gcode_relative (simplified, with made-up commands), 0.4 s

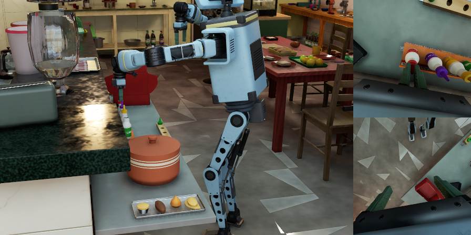R 387 -190 417, 0 1 -100, 0 100 1, 110. L 509 377 179, 0 1 -100, -58 82 1, 10. Base. Camera -725 2491 917, 37 -87 -33, -92 -39 0

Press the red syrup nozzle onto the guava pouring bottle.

T2 G91 G1 X0.0 Y0.1 Z18.7 A0.0 B0.0 C0.0 S0.0
